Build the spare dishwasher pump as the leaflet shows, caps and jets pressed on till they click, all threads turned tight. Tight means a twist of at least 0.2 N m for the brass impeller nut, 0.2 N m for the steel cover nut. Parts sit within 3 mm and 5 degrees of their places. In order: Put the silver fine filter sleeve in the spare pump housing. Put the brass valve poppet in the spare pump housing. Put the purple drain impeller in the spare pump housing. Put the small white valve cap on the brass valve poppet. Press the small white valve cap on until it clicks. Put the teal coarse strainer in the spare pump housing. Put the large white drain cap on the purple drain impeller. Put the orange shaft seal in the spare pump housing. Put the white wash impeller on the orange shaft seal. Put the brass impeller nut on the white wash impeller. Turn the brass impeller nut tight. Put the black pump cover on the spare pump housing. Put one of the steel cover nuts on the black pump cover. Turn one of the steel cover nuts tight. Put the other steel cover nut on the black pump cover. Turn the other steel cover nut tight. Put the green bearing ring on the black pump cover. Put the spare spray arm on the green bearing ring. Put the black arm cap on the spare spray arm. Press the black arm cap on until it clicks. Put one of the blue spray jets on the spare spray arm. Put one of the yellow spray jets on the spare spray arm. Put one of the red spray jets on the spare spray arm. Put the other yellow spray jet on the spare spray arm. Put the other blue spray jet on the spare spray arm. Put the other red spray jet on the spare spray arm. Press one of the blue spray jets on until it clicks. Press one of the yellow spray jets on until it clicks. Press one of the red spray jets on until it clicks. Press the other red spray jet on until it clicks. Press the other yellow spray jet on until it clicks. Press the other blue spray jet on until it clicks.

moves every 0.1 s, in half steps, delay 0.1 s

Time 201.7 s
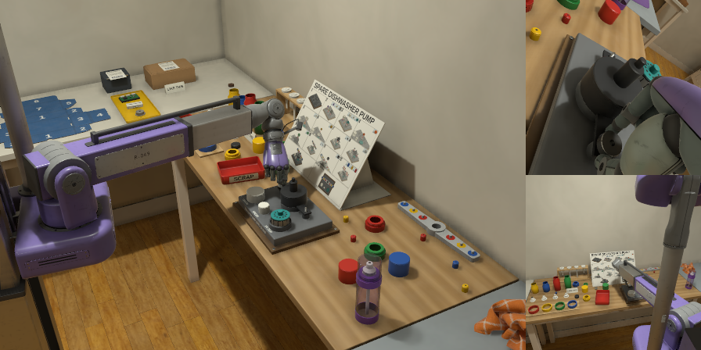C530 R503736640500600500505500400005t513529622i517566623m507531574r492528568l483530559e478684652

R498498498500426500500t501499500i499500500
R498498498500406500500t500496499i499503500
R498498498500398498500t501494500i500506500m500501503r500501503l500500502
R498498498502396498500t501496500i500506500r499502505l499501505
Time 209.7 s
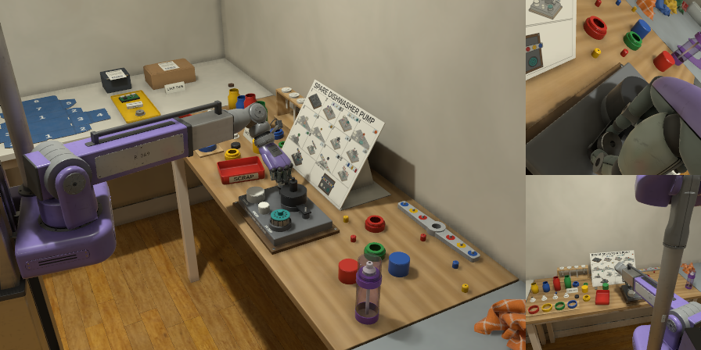C530 R504736640500600501545501411002t519531622i515564622m507533570r492529564l483531556e470684649

R497498497498574502500t501500500i500499500r501500500l500500501
Rt500499500i500501500r499500500l500500501
R498498498500492502500t500499500r499500500l501500500
R498498498502448500500t500499500l500500499
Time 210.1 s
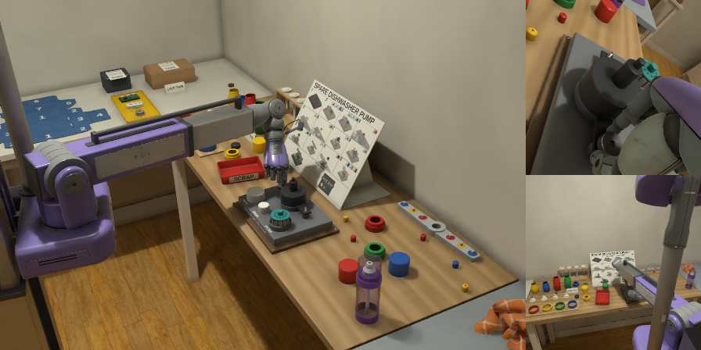C530 R503736640500600500505500400005t519529622i515566623m507533570r492529565l483531557e477684652

R498498498502416500500t500499500i500501500
R498498498500400500500t500495500i500504500m500500501r500500501l500500501
R498498498500394500500t498494500i500506500m500502505r500500505l500499505
R498498498500392498500t497496500i500506500m500501510r500499506l500500509
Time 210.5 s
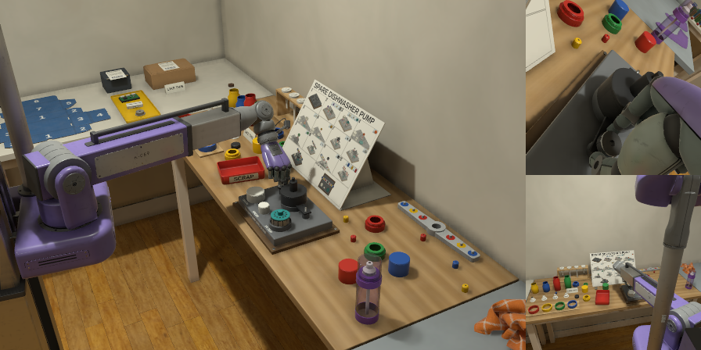C530 R503736640499600500559500419009t519526622i515568623m507533571r492529565l482531556e463684643

R498498498502392498500t497499500i500505500m500502512r500502508l500501510
R498498498502394498500i500504499r500502506l500501506
R500498498502394498500i500501500m500501503r500502505
R500496498502394498500t499500500i500498500m499501503l500501502
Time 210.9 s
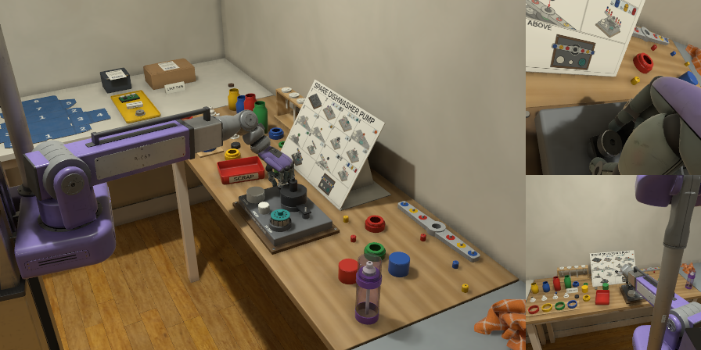C530 R503736640498600499598501480016t516523622i515574623m507535583r492530575l482531566e455684626

R501496496503392497500m499501503r500501503l500501505
R501496496503392497500l500501504
R501496496503394497500m500501502
R501496496502394498500t500504500i500498500
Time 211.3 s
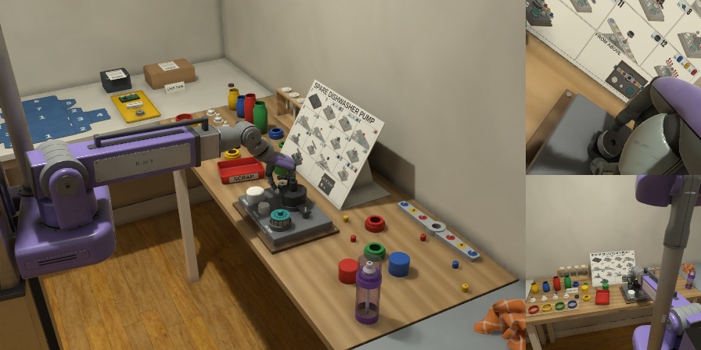C530 R503736640499600499586501552015t515523622i515572623m506536586r492531578l482532570e461684611

R501496496502392498500t500505500i500496500
R502496498502402498500
R502496498504422499500t500504500i500495500
R500496498502450500500t499504500i500495500
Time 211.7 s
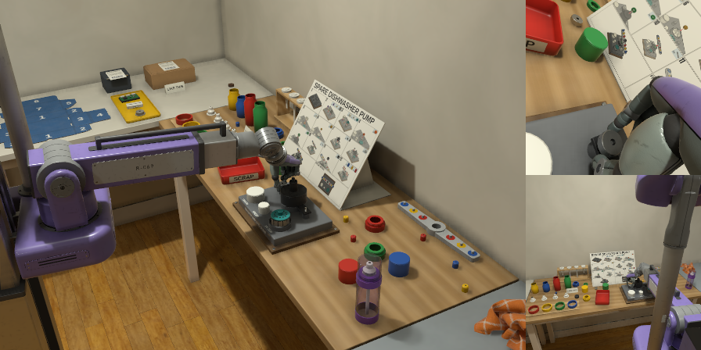C530 R503736640500600499533501594009t516528622i515568623m506536586r492532578l482532570e475684604

R501496496502478500500t499500500i500495500
R502498498t498504499i500497500
Rt498511496i501490498m500499498r500499497l501500498
Rt499518494i502484496m500498496r500499496l501499496
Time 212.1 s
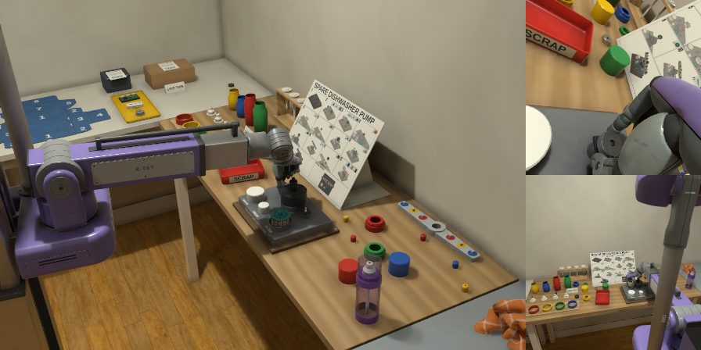C530 R503736640500600500519500598008t518528623i515566623m506536586r492531578l482532570e478684604

Rt499520493i503482496m500498496r500499496l501499496
R501498496500514498500m500498496r500499496l501499496
R501498496500534498500t498517494m500498496r500499496l501500496
R501498496498562500500m500499496r500499496l501500496
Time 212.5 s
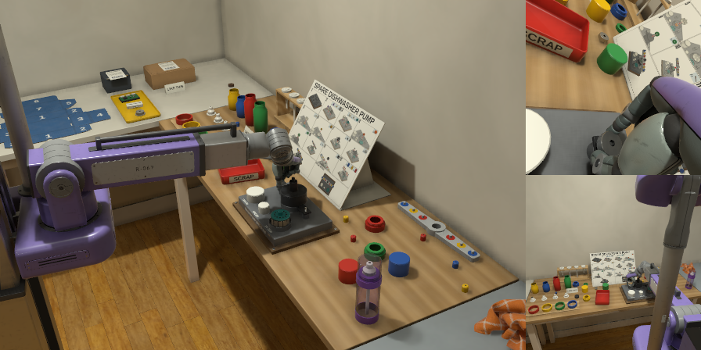C530 R503736641500600500529500596004t518530622i516564623m506534581r492530573l483531564e475684604

R501498496498586500500m501499496r500499496l501500496
R501498496500600498500m501499496r500499496l501500496
R499498496500604498500t501517494m500499496r500499496l500500496
R499498496498608498500m500499496r500499496
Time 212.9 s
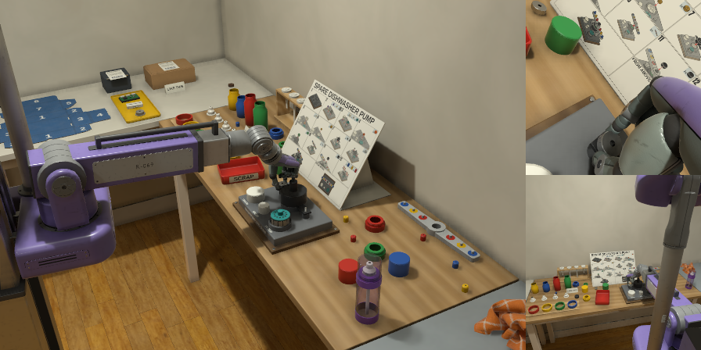C530 R503736641498600500581501558003t516530622i516564623m507532576r492529569l484531559e461683610

R499498496498606498500m500499496r500500496l500500498
R499496496498606498500
R499498496498604498500t502517494m500500497r500500497
R499498496498606498500
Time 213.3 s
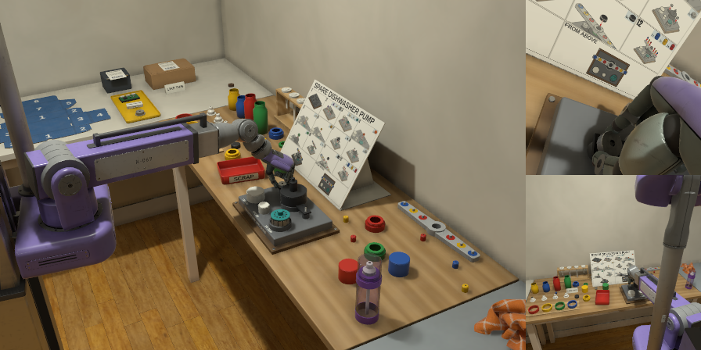C530 R503736641499600501599501489002t517530622i516564623m507532572r492529565l483531557e455683625

R498496498498606500500
R498496498498606500500
R498498498498606500500
R498498498498606500500
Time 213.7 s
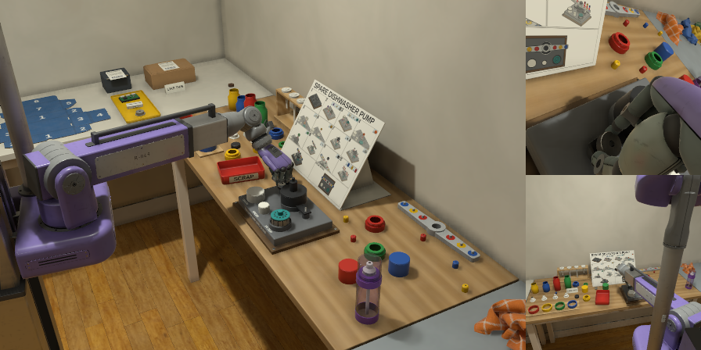C530 R503736640500600501565500424003t517530622i517563623m507532571r492528565l483531556e463684643

R498498498500604502500t502516494i501486496m500501499
R498498498500590502500t501507498i500494499m500500499r500500499
R498498498500570502500t500499500i501500500m500500501r500500501
R498496500500528502500i501501500m500500501r499500500
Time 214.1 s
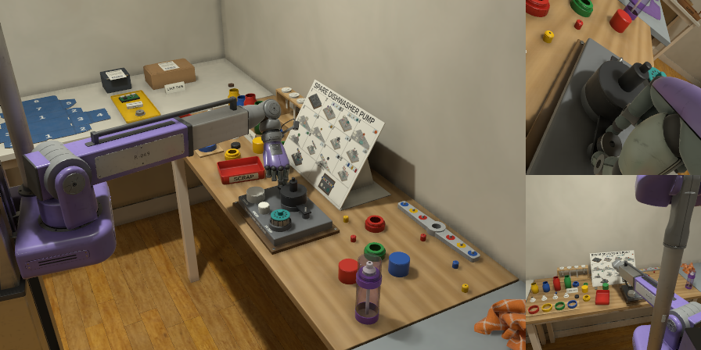C530 R503736640501600500507500400004t517529622i516564623m507532570r492528565l483531556e477684652

R498498500500482502500r500500499
R498498498500440500500t500499500i499500500r500500499
R498498498500414500500t500498500i499501500
R498498498500398500500t500495500i500505500m500500502r500500502l500500502
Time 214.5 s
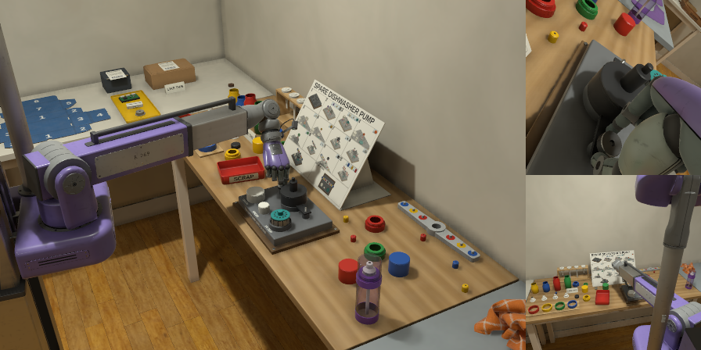C530 R503736640500600500539500408007t517528622i516567623m507532571r492528565l483531556e470684649

R498498498502394500500t499495500i500506500m500501503r500501505l500499505
R499498496502394498500i499506500m500502511r500501505l499500507
R501498496502394498500t499499500i499504500m500502507l499501510
R498498498502394498500t499500500i499501500r499502505
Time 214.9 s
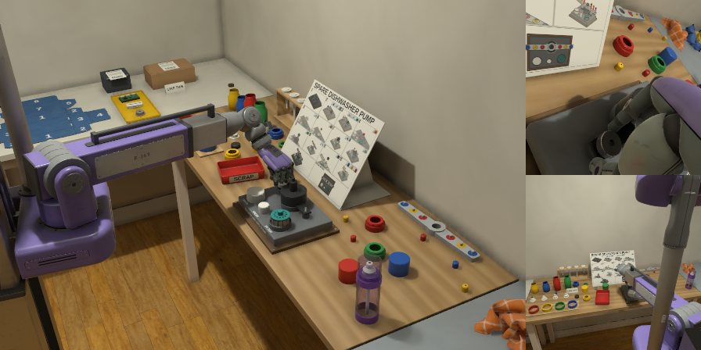C530 R503736640499600500591501458015t516523622i515573623m507534580r492529571l482531563e457684634

R498498498502394498500i500499500m499501503r499502505
R498498498502394498500i500498500r499502504
R501496496502394498500m500501503r500501503l500501502
R501496496502394498500m500501503r500500502l500501502
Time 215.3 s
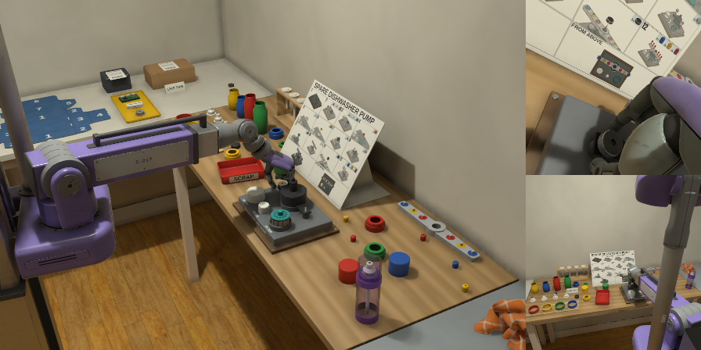C530 R503736641499600499595501530015t516523622i515572623m506535582r491531576l482532568e456683617

R501496496502396498500t499501500i500497500m500502505l500501503
R503498497502396498500t499504500i500494500
R503498497504394501500t499505500i500493499m500501502
R502496498504408501500t500505500i501493499
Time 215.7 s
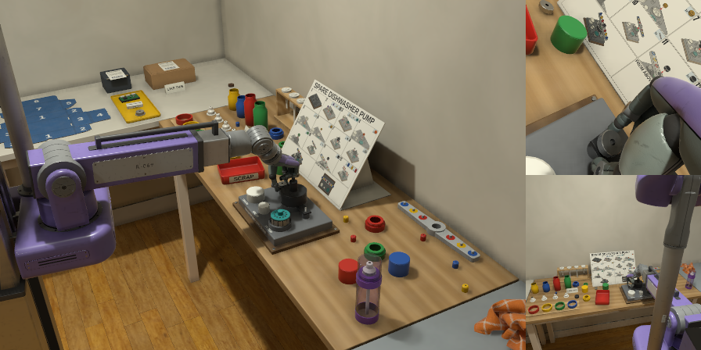C530 R503736640500600499551501586010t515526622i515567623m506537587r491531578l481533571e469684606

R500496498504428501500t500505500i500500501l501500500
R498496498502458500500t500501499
R500496498502482500500t499509497i501493499m500499498r500500498l501499499
Rt499515495i502486497m500498496r500499496l501499496
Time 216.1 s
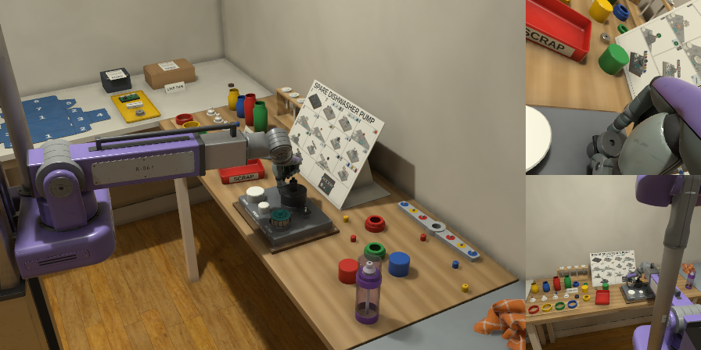C530 R503736640501600500518500598009t517527622i515567623m506536586r492531578l482532570e478684604

R502498498t500519494i503483496m500498496r500499496l502499496
Rt499518494m500498496r500499496l502499496
R503498497500506500500t498517494i502484496m500498496r500499496l502500496
R502498498500524500500m500499496r500499496l501499496
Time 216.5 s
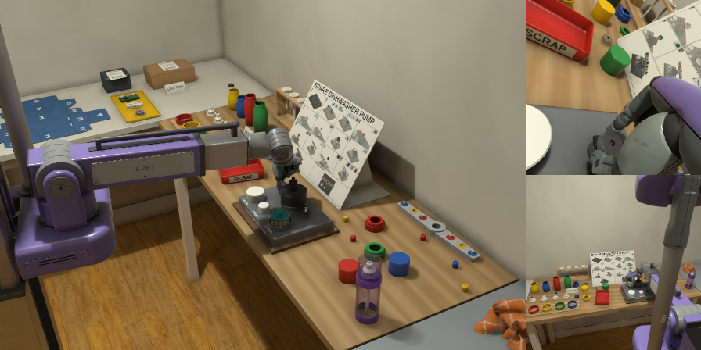C530 R503736640500600500519500598004t519530622i516565623m506534581r492530573l483531565e478684604

R502498498500548500500i502483496m500499496r500499496l501499496
R501498496500576500500m500499496r500499496l501499496
R501498496500596500500m500499496r500499496
R501498496500604498500m500499496r500499496l500500498
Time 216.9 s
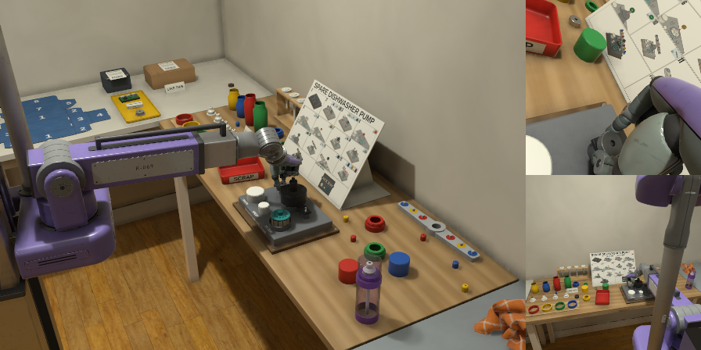C530 R503736641499600500562501579003t517531621i516565623m507533576r492529569l484530560e466684607

R501498496500606498500m500499496r500499496
R501498496500606498500
R501498496498604500500i501484496m500500497r500500497l500501499
R501498496498606500500
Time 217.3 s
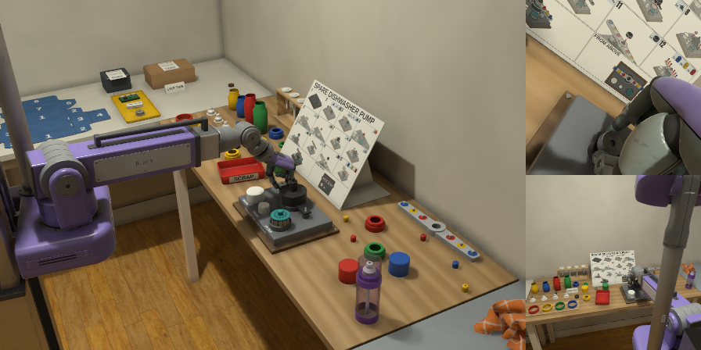C530 R503736641499600500599501517002t517531622i516565623m507532572r492528566l483530558e455683619

R501498496498608498500
R499498496498608498500t500516495m500500498r500501498
R499498496498606500500
R499498496500606500500
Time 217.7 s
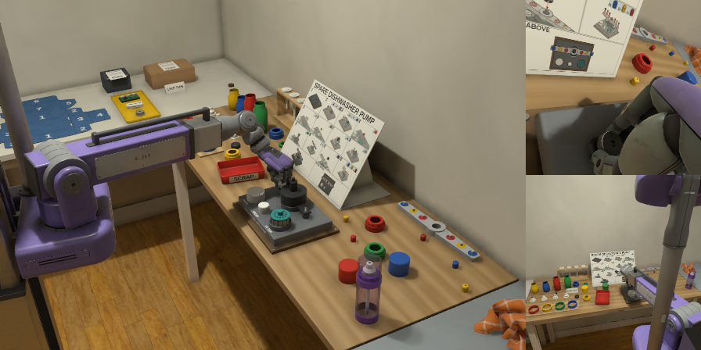C530 R503736641500600500583500445003t518530622i515564623m507532570r492529565l483531557e458684637

R499498496500606500500
R499498496500606502500
R498498498500598502500t500511497i502489498
R497498497500580502500t500503499i500498499
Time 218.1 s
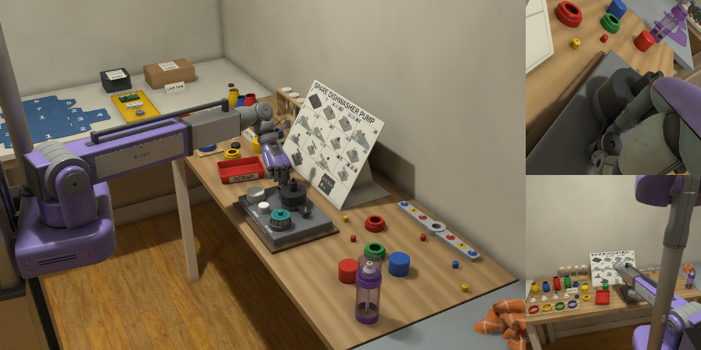C530 R504736640501600501526500403003t517530622i516564623m507532570r492529564l483531557e473684650

R497498497500550502500t501500500i500501500r500499500
R497498497500506502500t501500500r500499500
R498498498500462502500t500499500i499501500r500500499
R498498498500426500500r500501500
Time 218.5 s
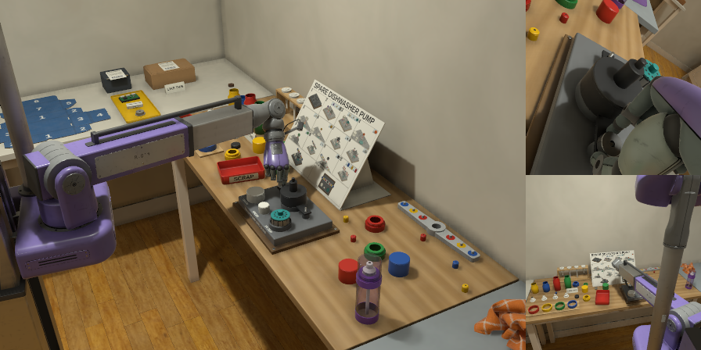C530 R504736640500600500515500401006t519528622i515566623m507532570r492528565l483531557e476684652

R498498498500404500500t499496499i499504500
R497498497500394500500t498494499i500506500m500501507r500500503l500500505
R498498498500392498500t498496500i500507500r499500503
R500498498502392498500t498498500m500503512r499501509l500501509
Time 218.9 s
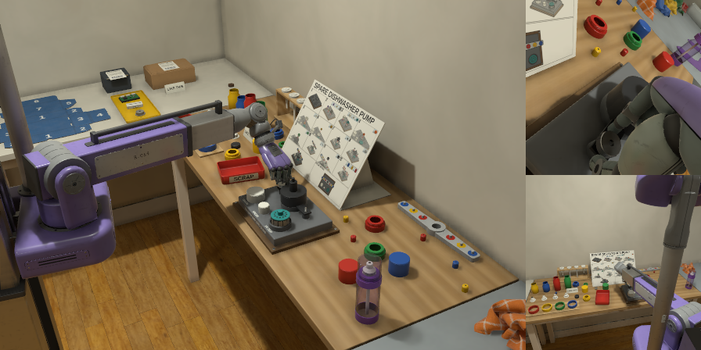C530 R503736640499600499575500434013t517523622i515571623m507533575r492529568l483531560e461684641

R500498498502392498500i500503499l500501506
R498498498502392498500i500501499r499502506
R499496496502394498500t499500500i500499499m500501503r500501503l500501502
R499496496502394498500i500498500m500501503r500501503l500501502
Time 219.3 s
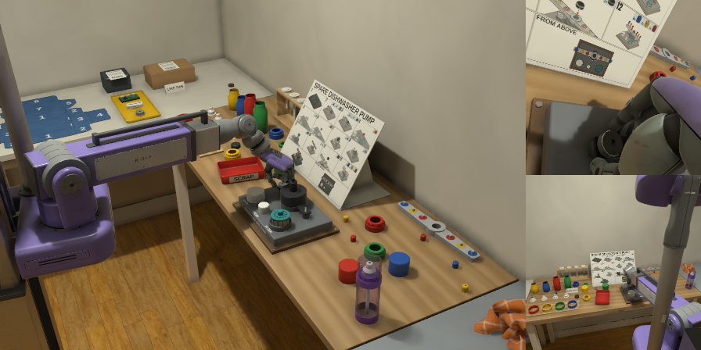C530 R503736641498600499600502502016t516523622i515574622m507535583r491531576l482532566e455683623

R501496496503392497500l500501502
R501496496503392497500m499501502l500500504
R503496497502394498500t500502500i500501500m499501502l500500503
R502496498502394498500t500504500i500498500
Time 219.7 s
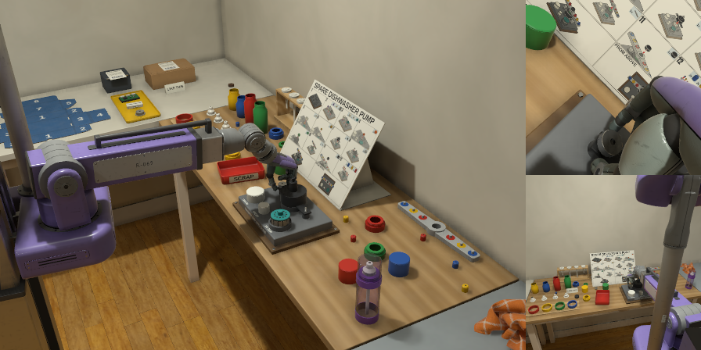C530 R503736640499600499572502569015t515523622i515572623m506536586r492531578l482532570e463684609

R502496498504400499500t500504500m500500501
R500496498504418499500t500504500
R500496498502442500500t500504500i500498500
R500496498500468500500t500499500
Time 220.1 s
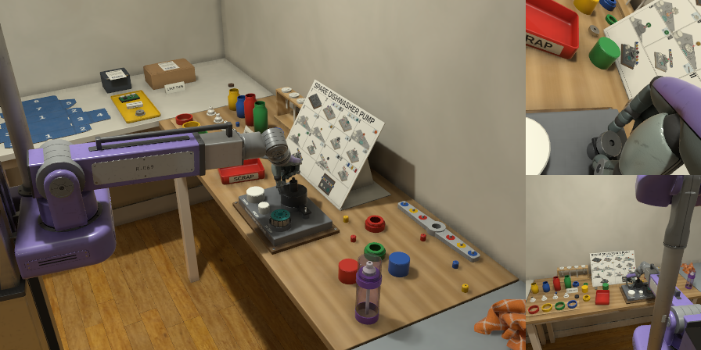C530 R503736640500600500523500597011t516527622i515570623m506536587r492531578l482532570e477684604

Ri500498500
Rt498499500
Ri500498500
Ri500498500
R500498498502510500500i500498500
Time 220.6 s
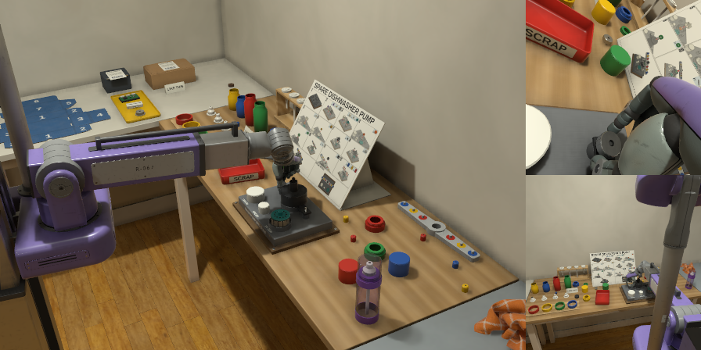C530 R503736640500600500518500598011t517525622i515568623m506536587r492531578l482532570e478684604

R500498498500528500500i500497500
R500498498500554500500i500497500
R498500498500580500500t499502499i500501500
R497498497500598498500t500507498i500496499m500500499r500500498
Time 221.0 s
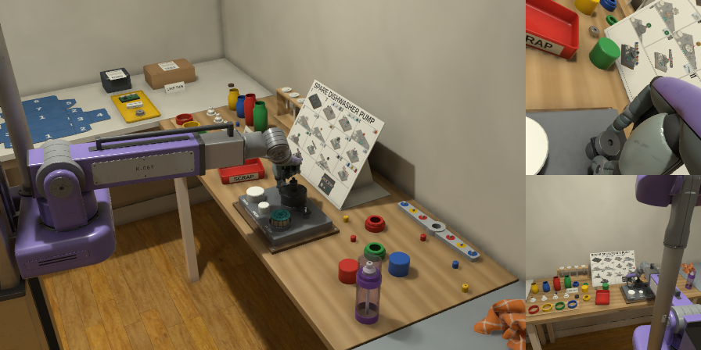C530 R504736640499600500543501590010t515526622i515566623m506536587r492531578l482532570e470684605

R498498498498604498500t501513497i502489498m500498496r500499496l501500497
R498498498498606498500t502517495i503482496l501499496
R498498500500606498500i503482496m500498496r500499496l502499496
R498498500498604498500t503516494i502482495m501498496r500499496l501499496
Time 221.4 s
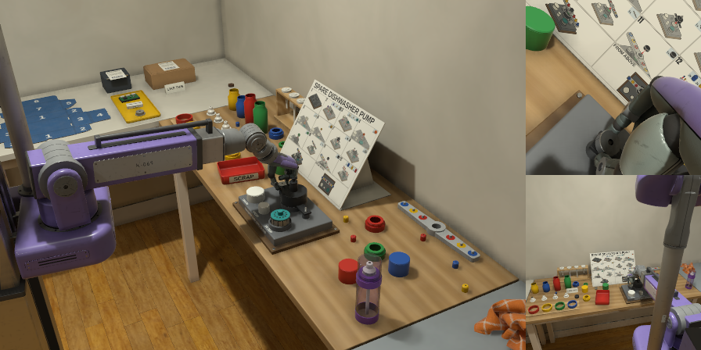C530 R503736640499600500592501539004t514530621i517565623m506535583r492530575l483531567e457683616

R500498500498606498500m501498496r500499496l501500496
R500496500498606498500t505516494m500499496r500499496l501499496
R500496498498608500500i502483496m500499496r500499496l501500496
R500496498498606500500m500499496r500499496l501500496
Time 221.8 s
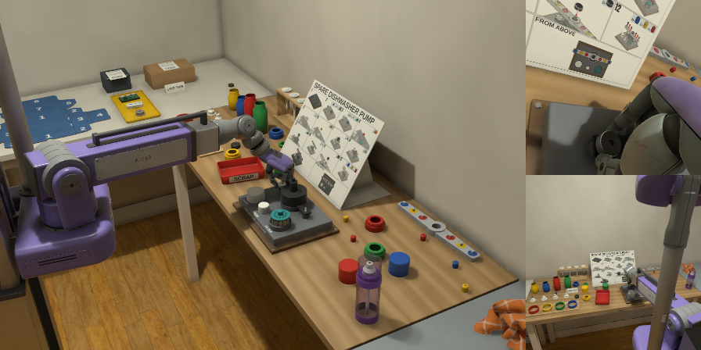C530 R503736640500600501594501466003t513530621i516564622m507533579r492529571l484530562e457684633

R500498498498604500500i502484496m500499496r500499496
R500498500498604500500t506518494m500499496r500499496l500500498
R500498500500606502500
R500498500500596502500t503510497i501492498m500500499r500500499
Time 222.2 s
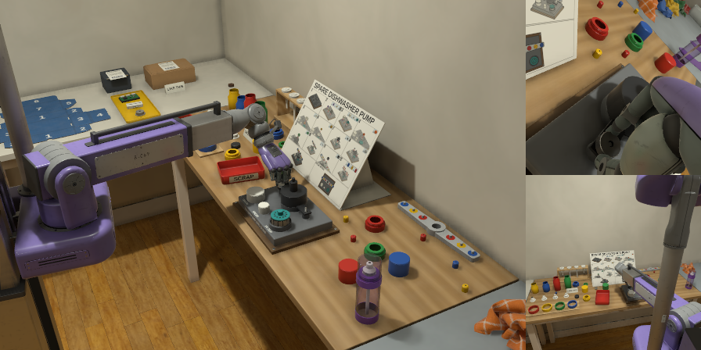C530 R503736640501600501547500412003t513529621i516563622m507532574r492528567l484531558e469684648

R500498500499578504500t500501500i500499500m500500502r500500501l500500501
R498498500499542504500t500499500i501500500
R498498498500498502500t500498500i500499500
R498498498500454500500i500499500
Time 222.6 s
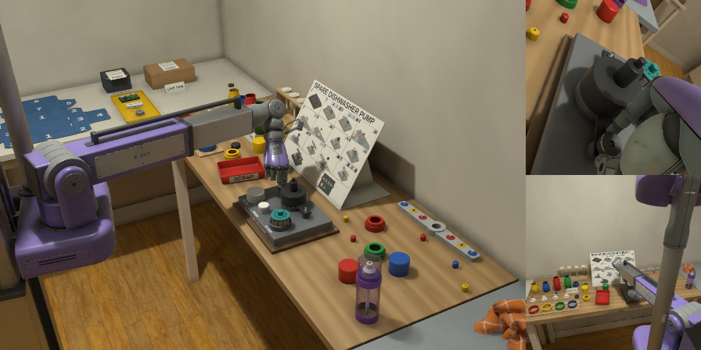C530 R503736640500600500506500400005t513529621i516566623m507532575r492528568l483531558e477684652

R498498498500420500500t500498500i499500500
R498498498500402500500t500496500i500504500
R498498498500396500500t501495500i500507500m500501503r500500503l500500506
R498498498500394500500i500507500r500500504l500500505
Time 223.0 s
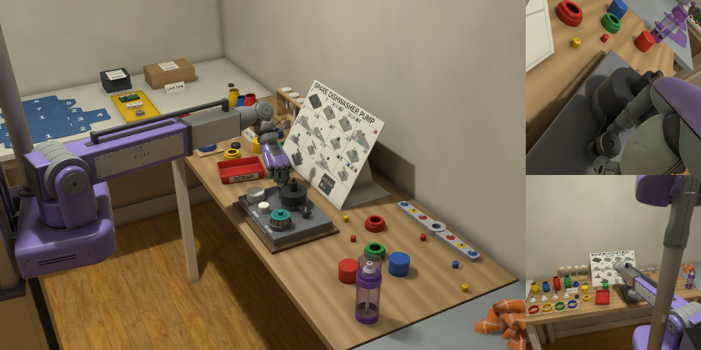C530 R503736640499600500558500418009t513525621i515568623m507532576r492528568l483531558e463684643

R498498498500394498500t501499501m500503506r499503506l499501509
R498498498502394498500i499501500m500503506r499502505
R499498496502394498500t501501500i500499499m500503505r499502505
R499498496502396498500i500498500r500501503
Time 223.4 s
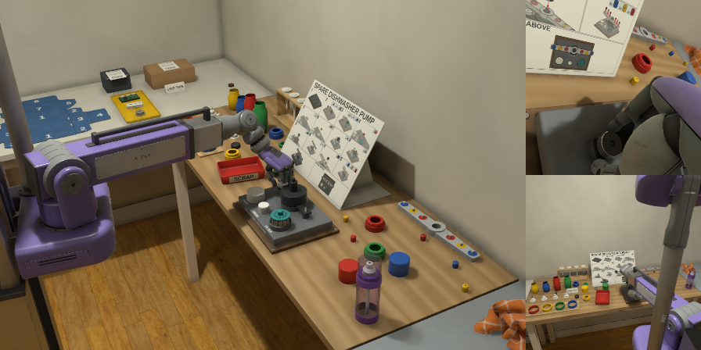C530 R503736641499600499598501479016t514523622i515573623m507535582r491530575l482531567e455684626

R499498496502394498500m499501503l500501502
R501496496502394498500l500501503
R503496497502396498500m500500503
R503496497502396500500t500502500i500494499
